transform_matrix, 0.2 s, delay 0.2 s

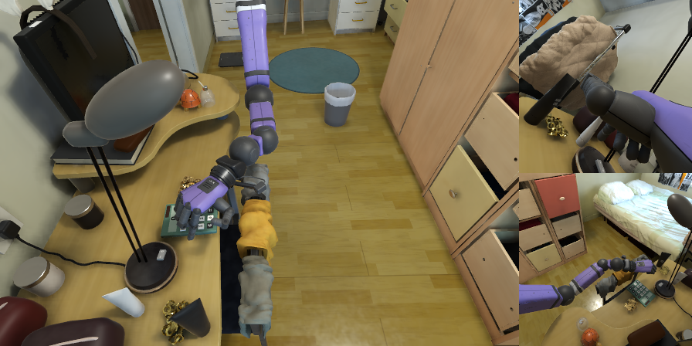R 710 -130 845, 54 -41 -74, 61 -41 67, 0, tips 62 56 51, 18 51 120, 6 36 87, -9 32 79, -20 33 72. Base. Camera 1018 61 1395, -66 -5 -75, -1 100 -6
matrix: 0.580 0.614 0.536 0.710 0.814 -0.411 -0.411 -0.130 -0.033 0.675 -0.738 0.845; gripper: 0.000; thumb: 0.062 0.056 0.051; index: 0.018 0.051 0.120; middle: 0.006 0.036 0.087; ring: -0.009 0.032 0.079; little: -0.020 0.033 0.072
base: 0.000 0.000 0.000

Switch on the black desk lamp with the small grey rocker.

matrix: 0.706 0.474 0.526 0.714 0.708 -0.451 -0.544 -0.200 -0.021 0.756 -0.654 0.818; index: 0.017 0.050 0.120; ring: -0.009 0.032 0.078
